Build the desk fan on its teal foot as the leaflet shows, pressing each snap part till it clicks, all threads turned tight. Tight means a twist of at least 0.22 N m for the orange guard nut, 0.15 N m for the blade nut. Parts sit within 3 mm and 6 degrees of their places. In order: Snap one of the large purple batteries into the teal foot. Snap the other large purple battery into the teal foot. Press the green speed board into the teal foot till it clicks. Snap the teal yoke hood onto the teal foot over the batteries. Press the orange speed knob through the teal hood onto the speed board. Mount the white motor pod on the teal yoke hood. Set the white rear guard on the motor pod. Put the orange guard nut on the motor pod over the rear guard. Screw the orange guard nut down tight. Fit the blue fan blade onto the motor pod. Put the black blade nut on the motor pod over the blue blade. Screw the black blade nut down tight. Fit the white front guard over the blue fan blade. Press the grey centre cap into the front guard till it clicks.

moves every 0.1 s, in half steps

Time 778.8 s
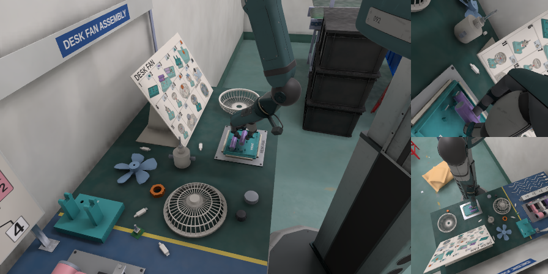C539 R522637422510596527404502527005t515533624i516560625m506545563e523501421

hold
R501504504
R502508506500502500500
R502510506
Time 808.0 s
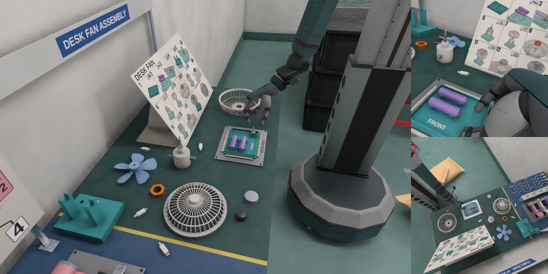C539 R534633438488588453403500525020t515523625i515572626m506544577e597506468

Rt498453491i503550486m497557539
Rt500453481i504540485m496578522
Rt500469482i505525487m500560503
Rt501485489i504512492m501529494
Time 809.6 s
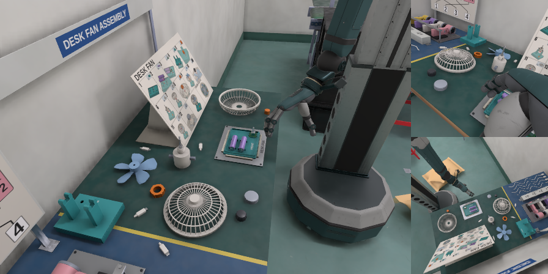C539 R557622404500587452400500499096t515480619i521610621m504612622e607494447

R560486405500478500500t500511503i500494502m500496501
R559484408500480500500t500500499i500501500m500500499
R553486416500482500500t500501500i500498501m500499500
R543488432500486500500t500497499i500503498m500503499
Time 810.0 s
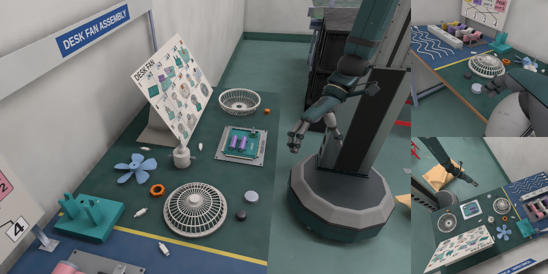C539 R569619385507588452401499484096t515482619i521610622m504611622e614492437

R531492452499490498500t501499501i500502499
R517496476t500499500m500501500
Ri500501500
R502500499500500500500
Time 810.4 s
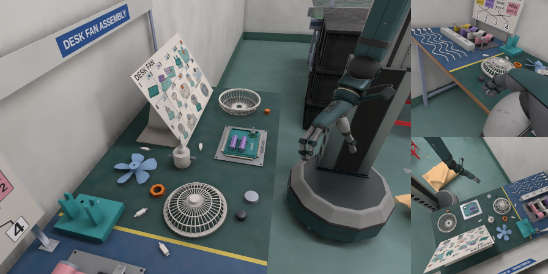C539 R573618379510588453402500480096t516482620i521612621m504612622e617491434

hold
B501500499
B506500496
B513500489
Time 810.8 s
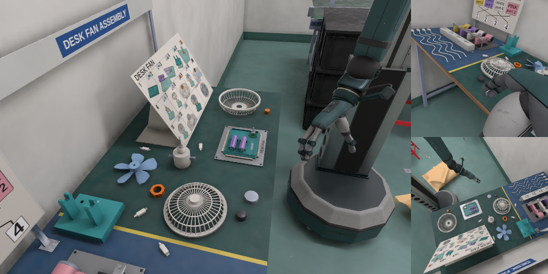C539 R572618379509587452402500480096t515482620i521612621m504612622e617491433

R499502498 B521500483
B529499477
R497502500 B536499470
B543499466
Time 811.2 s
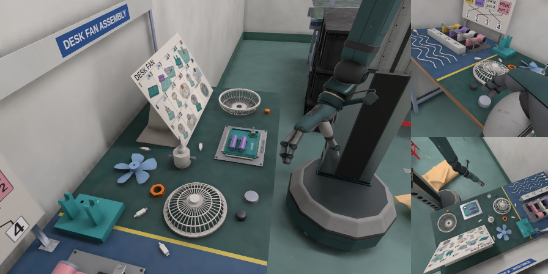C539 R558618375505588452401500488096t515482620i521612621m504612622e608491427

B549498461
B555498456
B559497453
R498500501 B564497449
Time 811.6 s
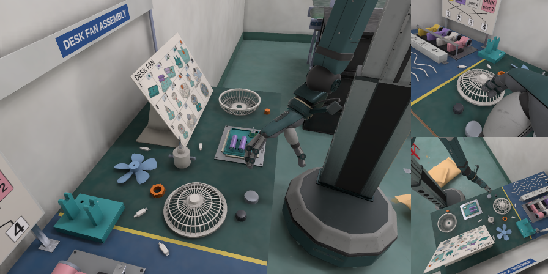C539 R533618370499588452400500502096t515482620i521612621m504612622e590491415

B567497447
B570497445
B571496442
B571496442
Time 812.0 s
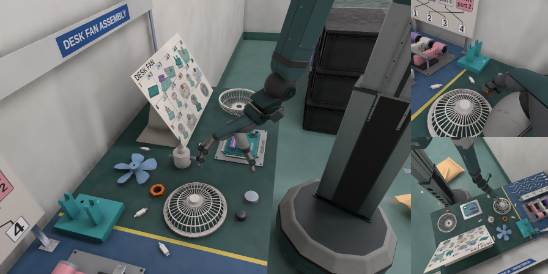C539 R501618370490588453402500519096t515482620i521612621m504612622e566491404

B571496443
B570496445
B569496446
B565497449
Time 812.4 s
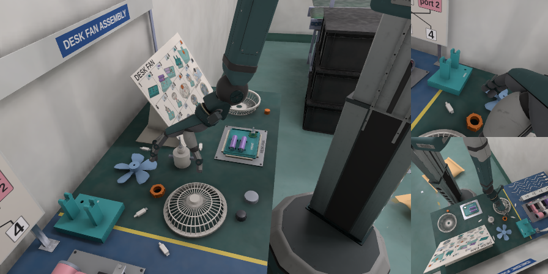C539 R469618374483588455406500535096t515482620i521612621m504612622e539491397

B562497451
B557497454
B552497458
B547498464
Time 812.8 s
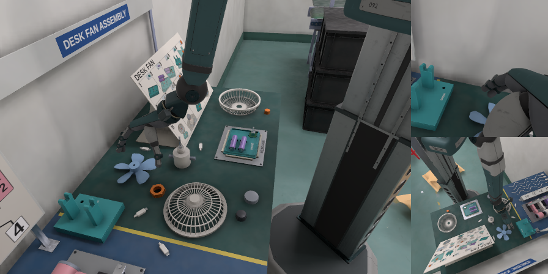C539 R444618382477588458412500548096t515482620i521612621m504612622e516491395

B540498470
R502498499 B533499475
B526499480
B518499486
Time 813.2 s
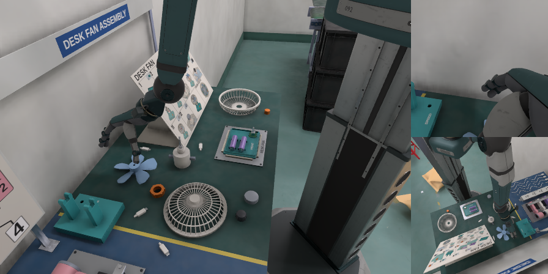C539 R431618386474588459416500554096t515482620i521612621m504612622e502491394

R502500499 B510499491
hold
hold
R501498502
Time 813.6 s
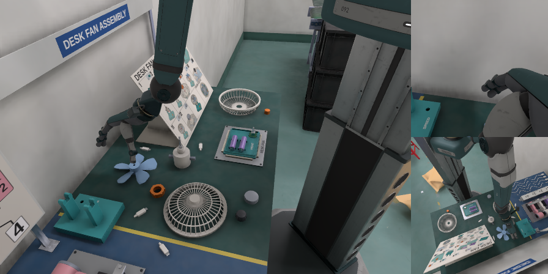C539 R430618386473587459416500554096t515482620i521612621m504612622e500491394

hold
hold
hold
hold
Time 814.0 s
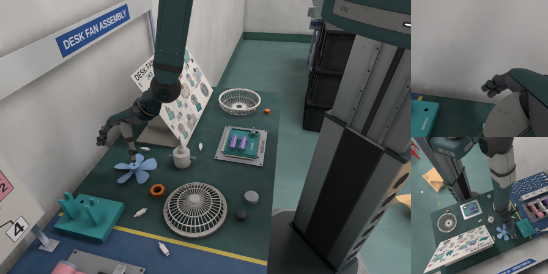C539 R430618387473588460416500555096t515482620i521612621m504612622e500491395

hold
hold
R488496479502494499500
R476490455503488497500
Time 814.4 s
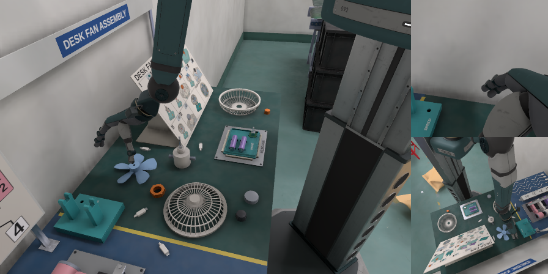C539 R428618384475588460415500552096t515482620i521612621m504612622e500491394

R467486434506482498500
R461486423507480497500
R459484420507478497500
R459484417507478497500
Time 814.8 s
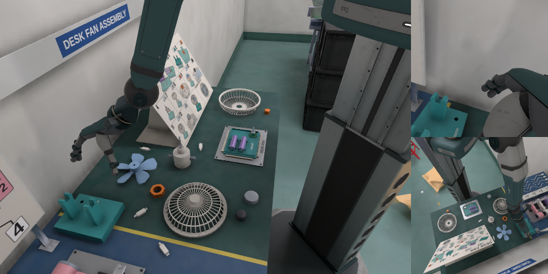C539 R421615368483591461408499539096t515482620i521612621m504612622e500492386

R460484419507480497500
R464484426507482497500
R471486441506486498500
R478492456504490499500
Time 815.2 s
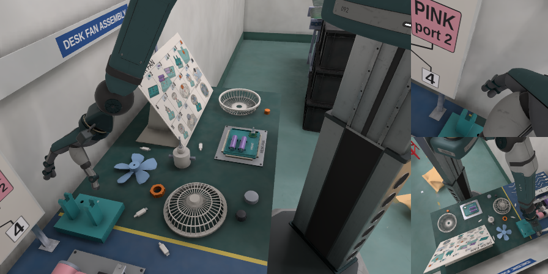C539 R414612353490593464404500527096t515482620i521612621m504612622e501495378

R488496476
hold
hold
R500498500500500500500
hold
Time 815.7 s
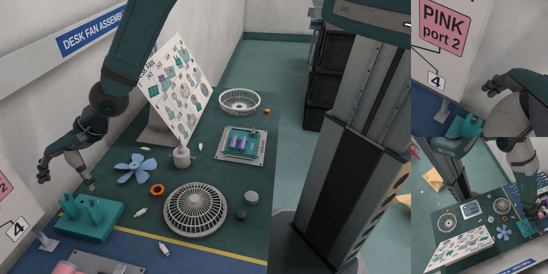C539 R413612352491593464403500526096t515482620i521612621m504612622e501496377

R500502500
R501520502498502501500
R503538503
R504548505
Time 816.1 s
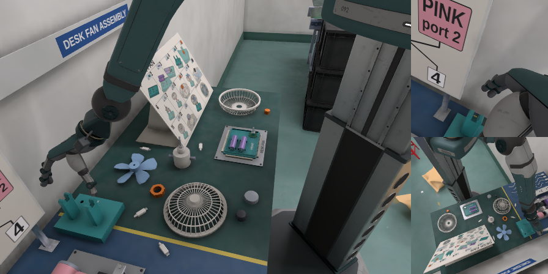C539 R413615352490593464403500526096t515482620i521612621m504612622e501500377

R503548503
R501548502
R500546500
R500542500
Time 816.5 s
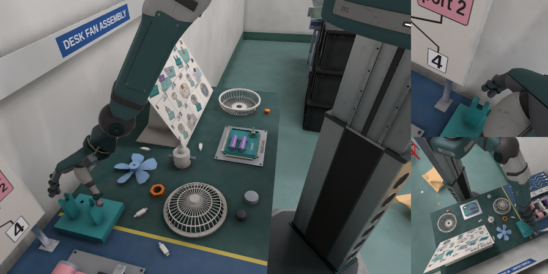C539 R413626352490593464404500526096t515482620i521612621m504612622e502511377

R500534500
R500518503
hold
R500500500
